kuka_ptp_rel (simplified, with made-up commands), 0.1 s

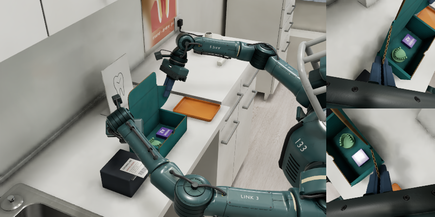R joints 104 44 -90 67 -71 79 -30, 612 -255 132, 28 37 -89, 81 -59 1, 2. L joints 96 18 -81 55 112 -66 -36, 647 17 130, 24 -64 -73, -94 -35 0, 2. Torso joints 272. Base. Camera 189 895 867, 30 -78 -55, -94 -33 -4

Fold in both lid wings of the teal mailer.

R: PTP_REL {A1 0.77, A2 1.16, A3 -0.92, A4 3.72, A5 -2.34, A6 -1.93, A7 7.16}
R: GRIP(0.0)
L: PTP_REL {A1 1.22, A2 1.25, A3 -2.13, A4 4.75, A5 -3.54, A6 3.17, A7 8.99}
L: GRIP(0.0)
